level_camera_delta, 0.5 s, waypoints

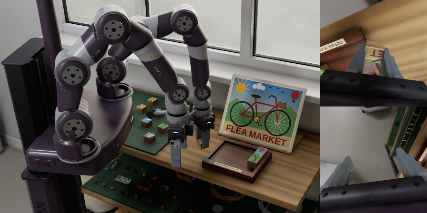R 12 835 1224, 0 100 0, 21 0 98, 94. L 107 993 1537, -1 100 0, -43 -1 90, 35. Base. Camera 1085, -3 48 88, 100 6 0

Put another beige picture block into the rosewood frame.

R500499500500500500500 L624506416501448499492 B500500500
